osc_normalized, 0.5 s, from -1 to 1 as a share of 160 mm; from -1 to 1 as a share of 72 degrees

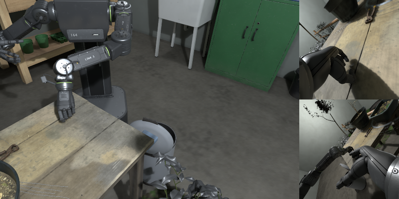R 400 -250 881, -5 99 -9, 96 2 -29, 81, tips 13 -10 103, 18 89 104, 3 90 105, -11 90 102, -24 88 86. L 643 -67 687, 0 -5 -100, -100 -8 0, 15, tips 14 -20 90, 14 -59 92, 5 -37 62, -8 -34 55, -18 -32 50. Camera 1313 146 1292, -77 15 -62, 16 99 5

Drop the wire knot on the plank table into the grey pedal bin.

[0.000, 0.000, 0.000, 0.000, 0.000, 0.000, -1.00, 0.000, 0.000, 0.000, 0.000, 0.000, 0.000, 0.000, 0.000, 0.000, 0.000, 0.000, 0.000, 0.000, 0.000, 0.000, 0.022, -0.007, -0.051, 0.022, 0.001, 0.010, 0.62, 0.000, 0.000, 0.000, 0.000, 0.000, 0.000, 0.000, 0.000, 0.000, 0.000, 0.000, 0.000, 0.000, 0.000, 0.000]
